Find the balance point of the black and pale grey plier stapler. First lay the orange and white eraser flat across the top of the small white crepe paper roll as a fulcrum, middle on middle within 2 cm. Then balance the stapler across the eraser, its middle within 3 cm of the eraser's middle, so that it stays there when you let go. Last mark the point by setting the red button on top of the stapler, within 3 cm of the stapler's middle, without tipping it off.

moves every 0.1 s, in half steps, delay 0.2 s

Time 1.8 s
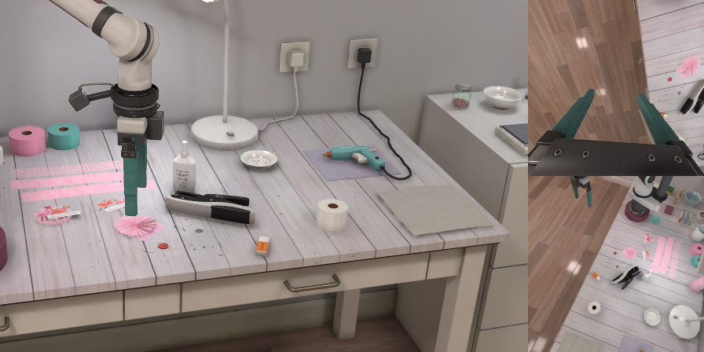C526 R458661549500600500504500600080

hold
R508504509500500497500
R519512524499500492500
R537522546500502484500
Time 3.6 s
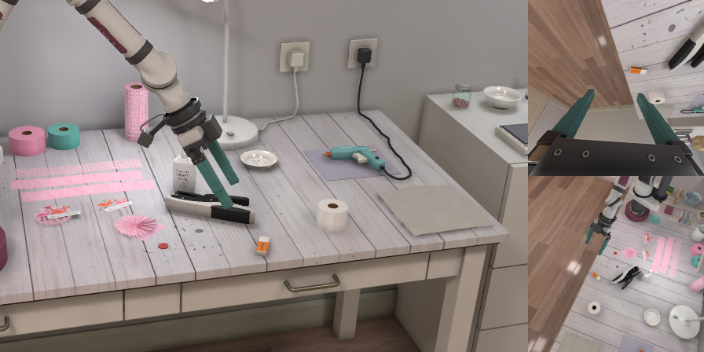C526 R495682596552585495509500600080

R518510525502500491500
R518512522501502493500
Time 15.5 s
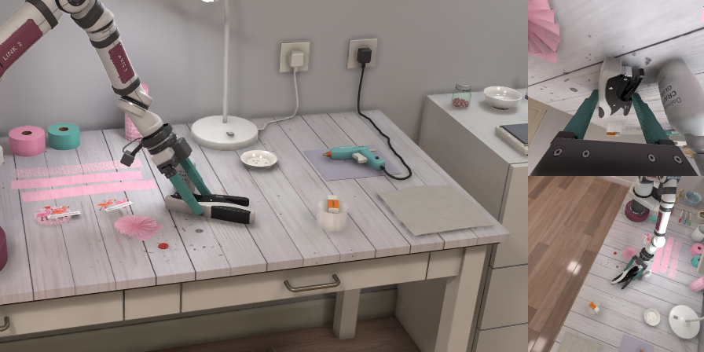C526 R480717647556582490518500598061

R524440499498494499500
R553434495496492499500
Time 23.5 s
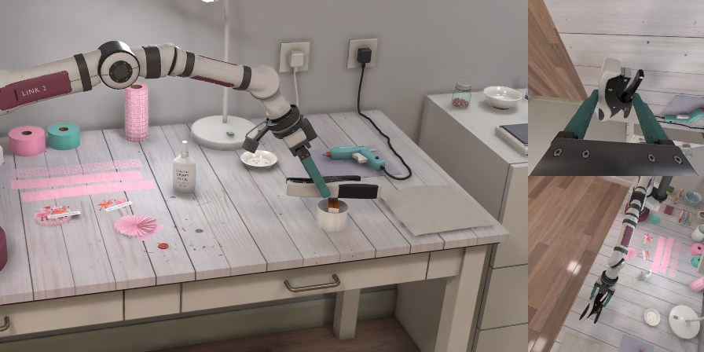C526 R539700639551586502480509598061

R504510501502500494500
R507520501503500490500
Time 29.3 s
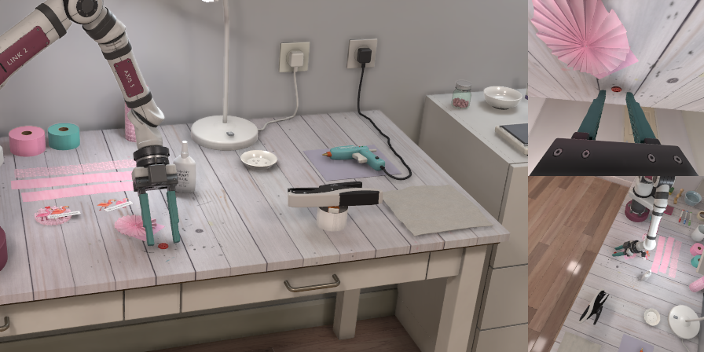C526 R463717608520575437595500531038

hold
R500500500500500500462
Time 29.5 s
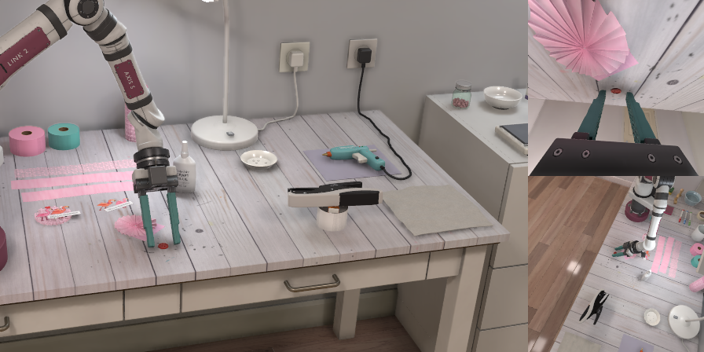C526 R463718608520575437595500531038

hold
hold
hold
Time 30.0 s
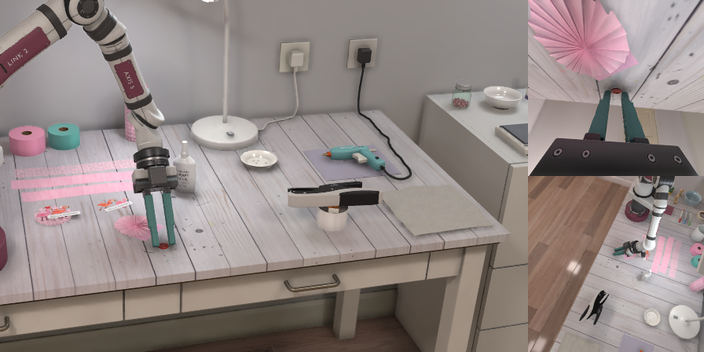C526 R463718608520575437595500531019

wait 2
R500480503500496500500
R504458508500490500500
R524440515500480500500
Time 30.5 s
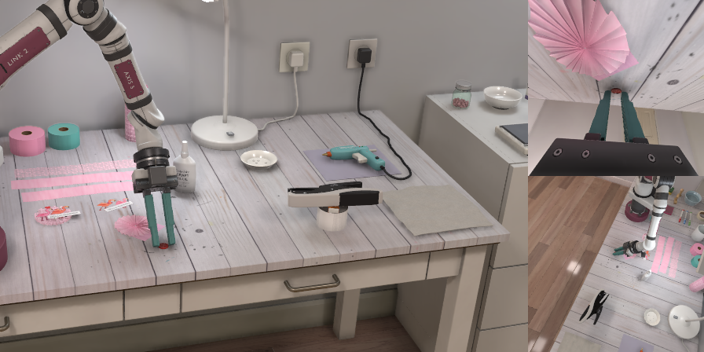C526 R463718608520575437595500531019

R548434521499470502500
R569442526496464502500
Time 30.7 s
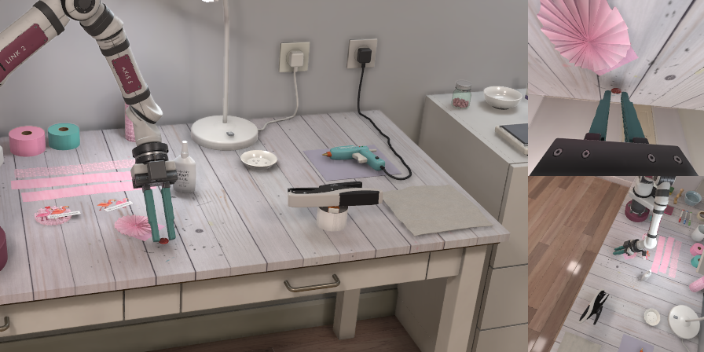C526 R464714609522576438594500534019

R582456529496460502500
R592468529497460500500
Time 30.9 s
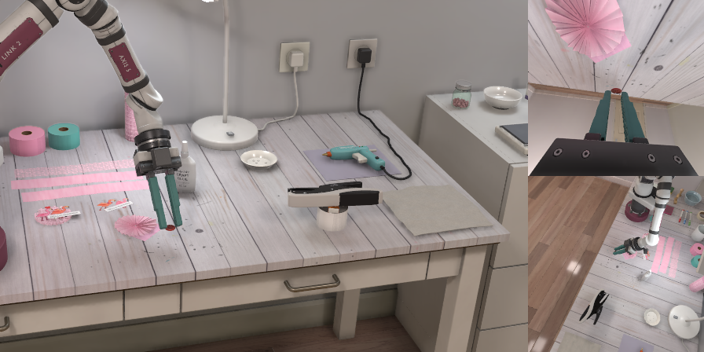C526 R468707611528576441590501543019

R597476530498458499500
R598480531498458499500
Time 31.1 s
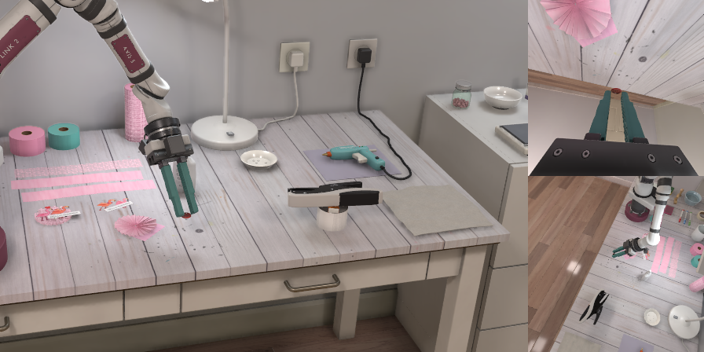C526 R476702614535575444583503555019

R597480533498458499500
R596480532498458499500
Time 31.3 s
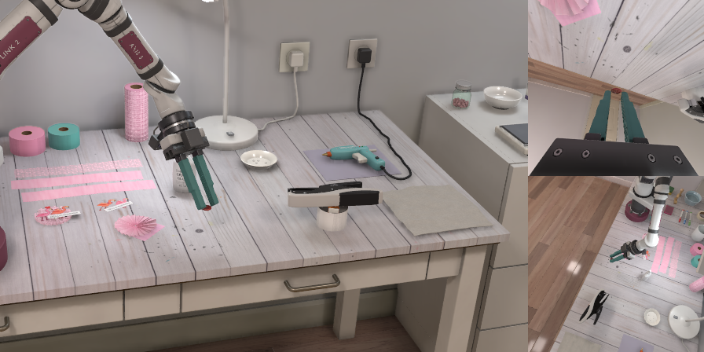C526 R488699617544575450572503569019

R597480530498458499500
R598480531498458499500
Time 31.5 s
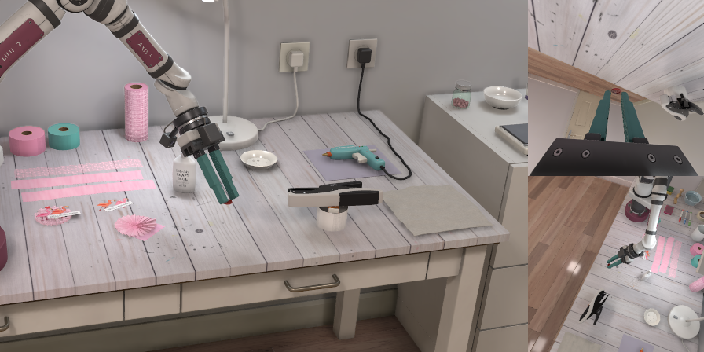C526 R496697620549575455564504576019

R597480533498458499500
R596480535497458497500
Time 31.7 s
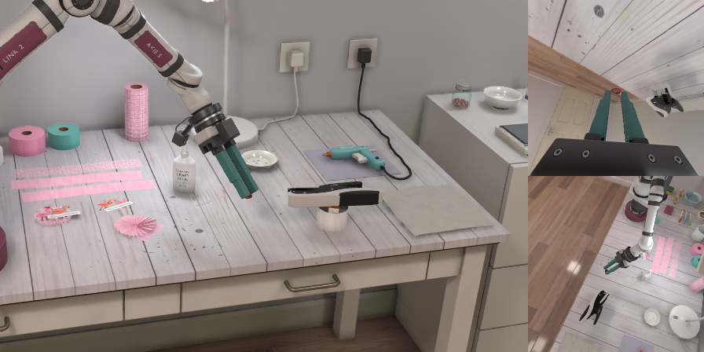C526 R508695624556575464550505587019

R596482535498458496500
R596484532500460497500
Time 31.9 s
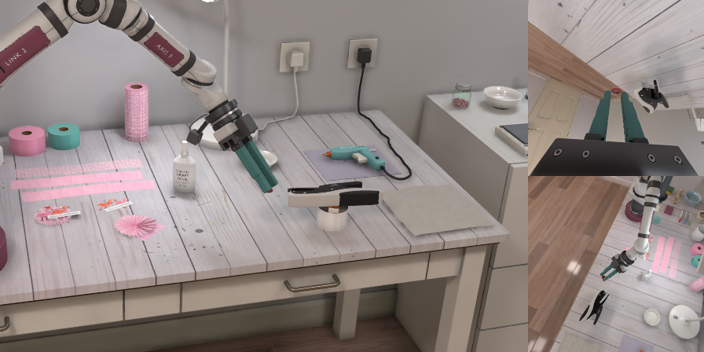C526 R515693626559575469540506591019

R591486531500460497500
R581492528500464497500
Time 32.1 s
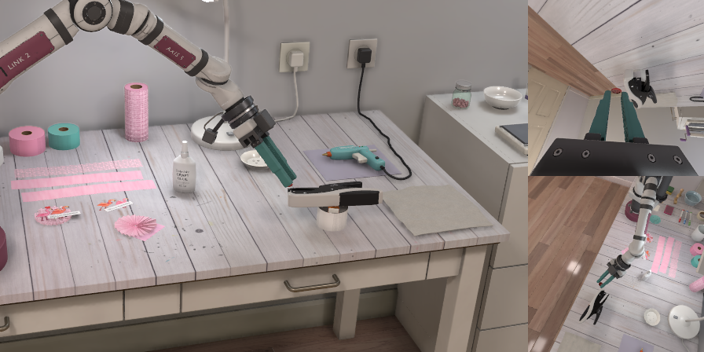C526 R525691630563574477527507596019

R569498523500470497500
R549510517500480497500
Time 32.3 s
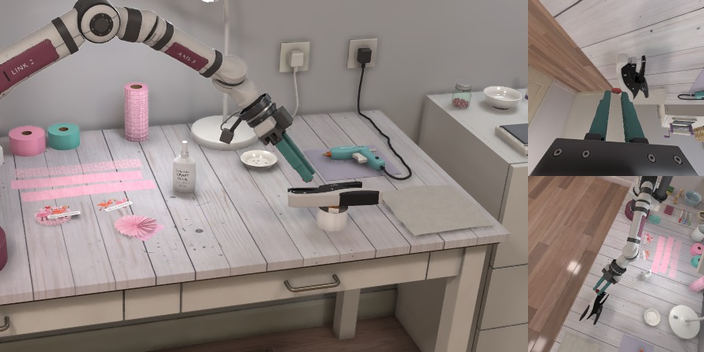C526 R536690633567574488510507599019

R532518508500490497500
R517518504501496498500
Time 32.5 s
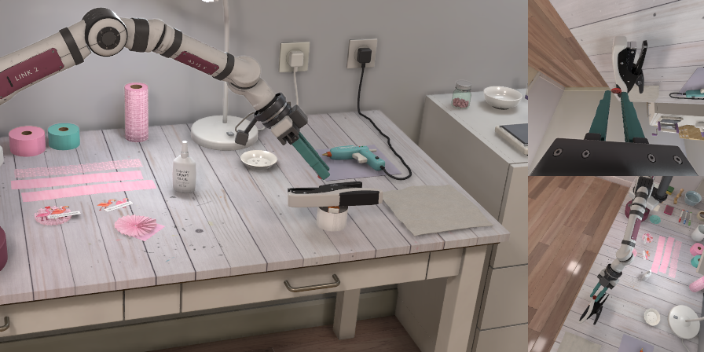C526 R541689635567574493502507600019

R509512502
hold
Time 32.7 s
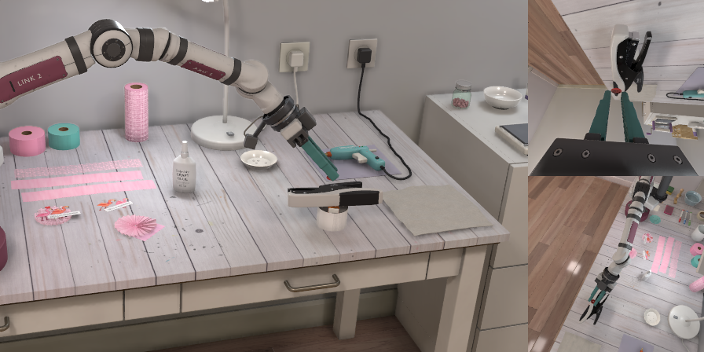C526 R545691636568573495498508600019

hold
hold
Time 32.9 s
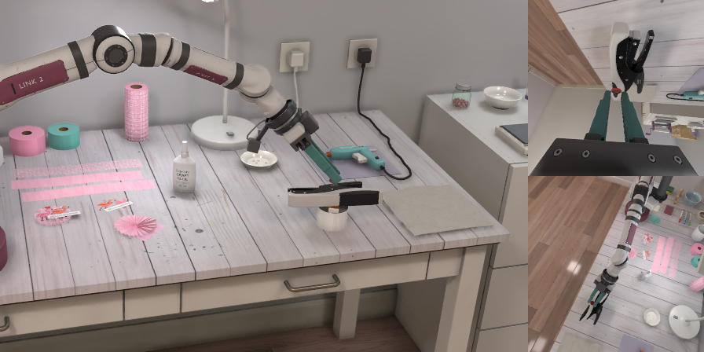C526 R546692636568573496498507600019

R503512500
R506522499
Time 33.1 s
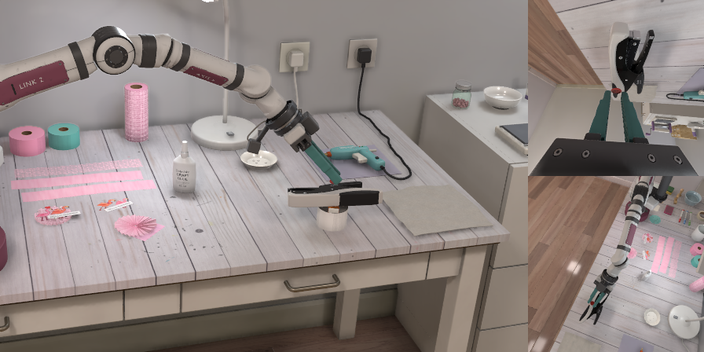C526 R546693636568573496498507600019

R504524501
R503518503
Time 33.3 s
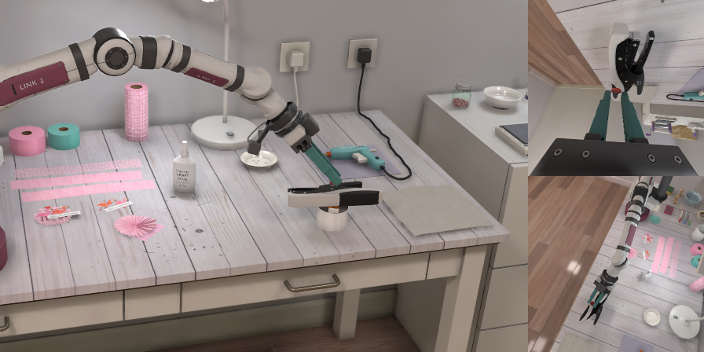C526 R546694636568573496498507600019

R502514501
R500508500
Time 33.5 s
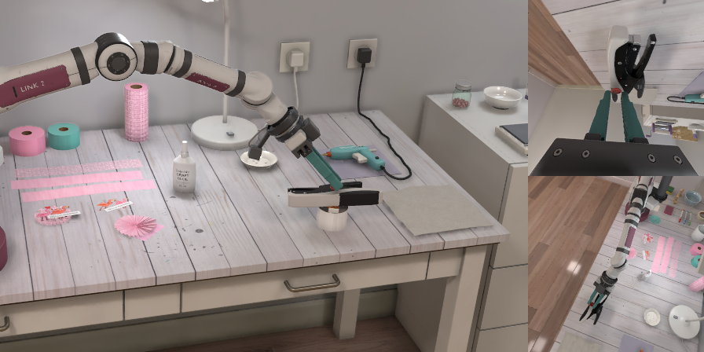C526 R547696636568573496498507600019

hold
hold
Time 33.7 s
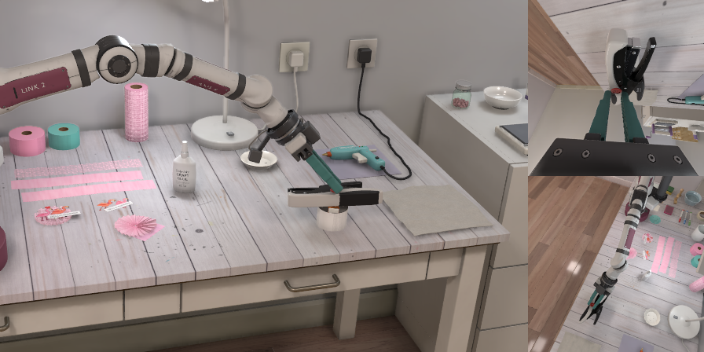C526 R547698637568573496498507600019

R500502500500500500512
hold
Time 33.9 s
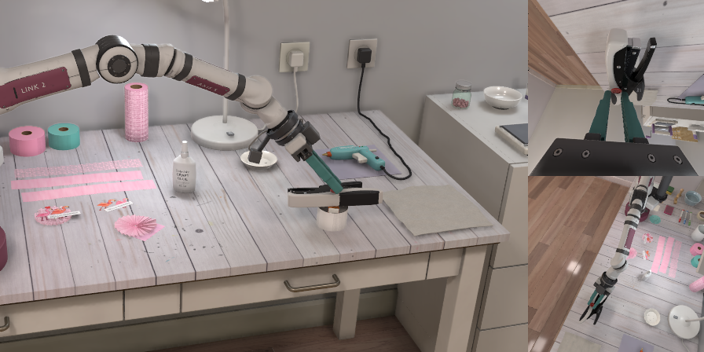C526 R547698636569573496498507600019

hold
hold
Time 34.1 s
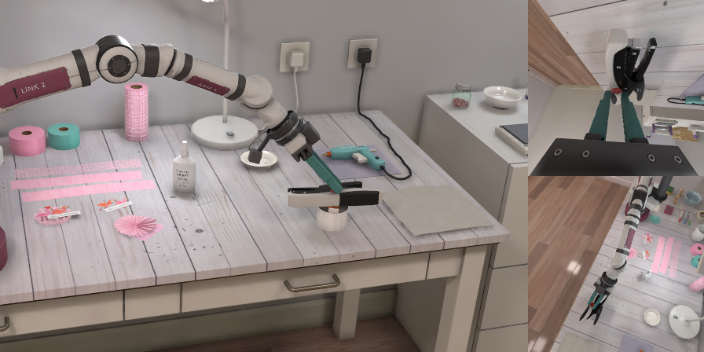C526 R547698636569573496498507600019

hold
hold
hold
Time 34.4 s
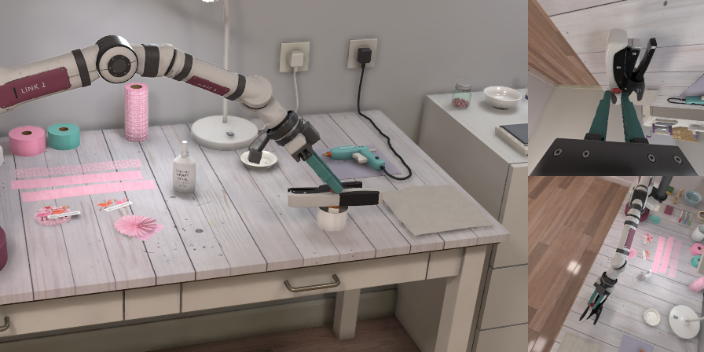C526 R547698636569573496498507600019

hold
hold
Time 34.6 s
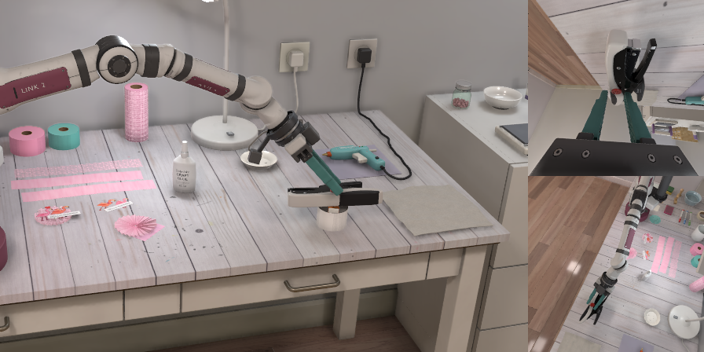C526 R547698636569573496498507600031

hold
R496482499
R490462500500500500540
R484440500499500502540
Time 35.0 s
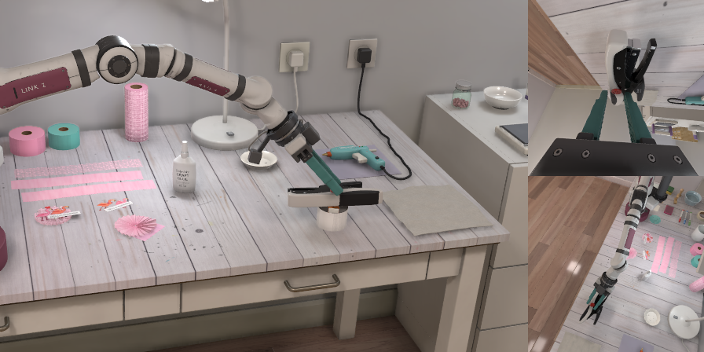C526 R547697636569573496498507600031

R482426500499500502540
R480420502500500500540
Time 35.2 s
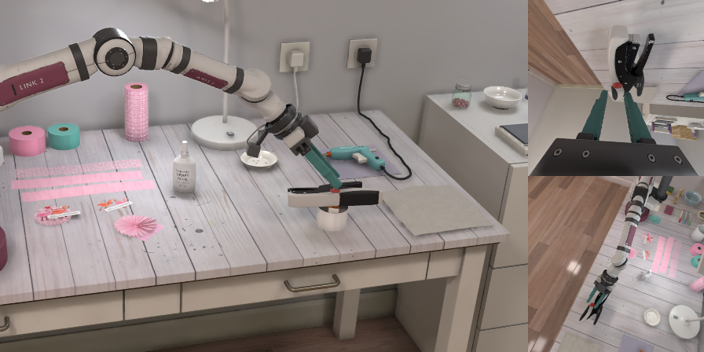C526 R545691636569573496498507600031

R480426502500500500540
R486442501500500500540
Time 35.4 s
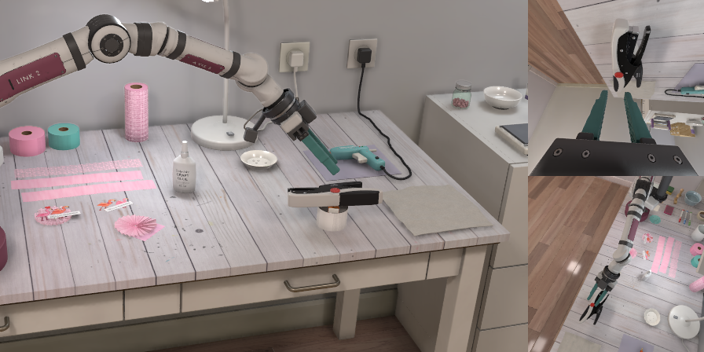C526 R543683637569573496498507600032

R490460500500500500534
R494478501
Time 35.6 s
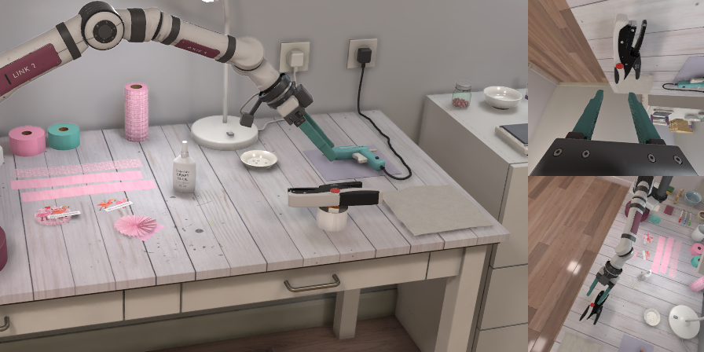C526 R542677637569573496497507600054

R497488500
R500496500
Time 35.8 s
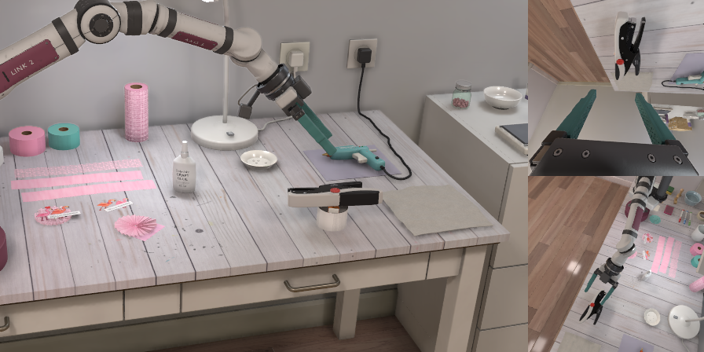C526 R541674637569573496497507600079

hold
hold
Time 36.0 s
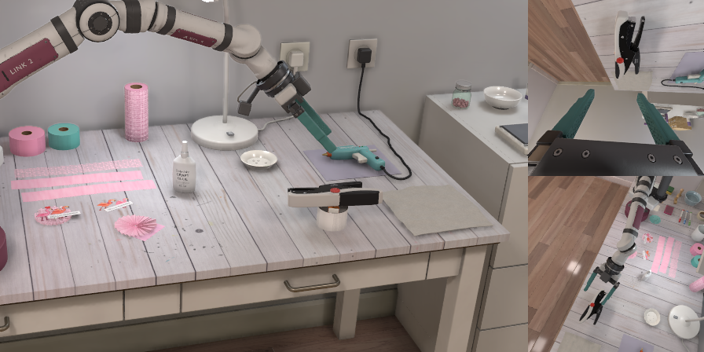C526 R541673637569573496497507600080

hold
hold
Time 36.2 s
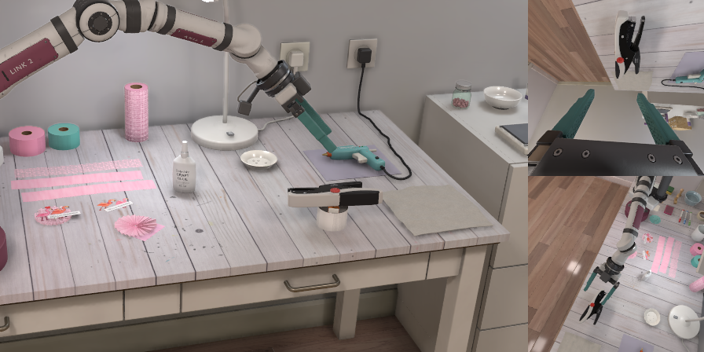C526 R541673637569573496497507600080

hold
hold
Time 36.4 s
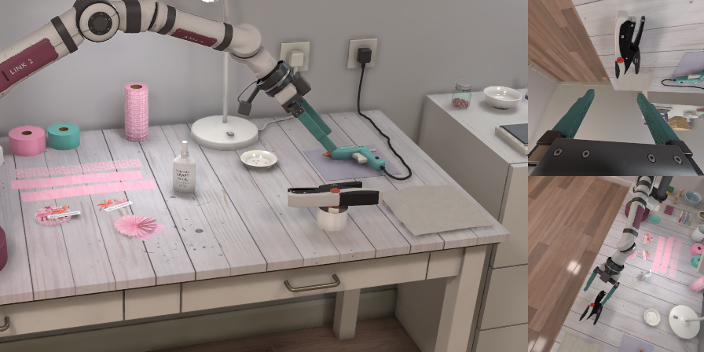C526 R541673637569573496497507600080

hold
hold
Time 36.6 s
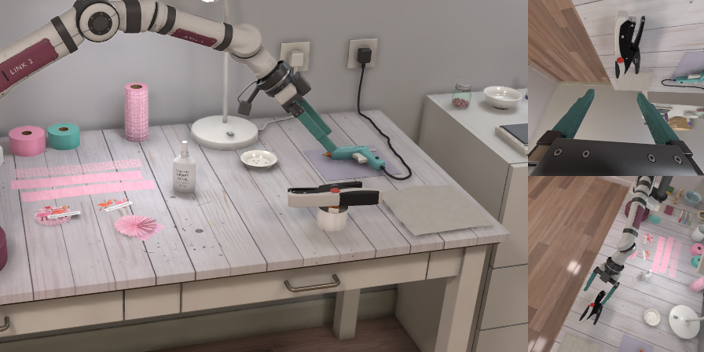C526 R541673637569573496497507600080

hold
hold
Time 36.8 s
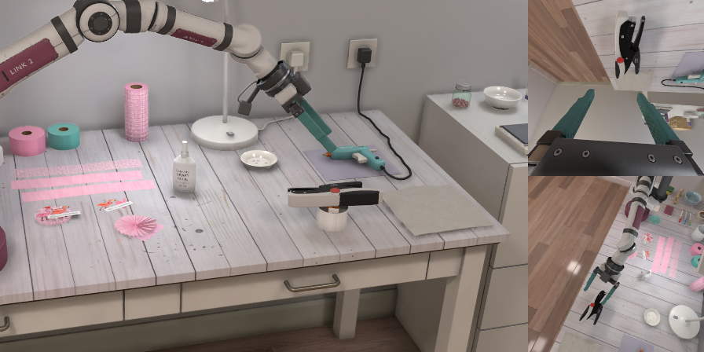C526 R541673637569573496497507600080

done
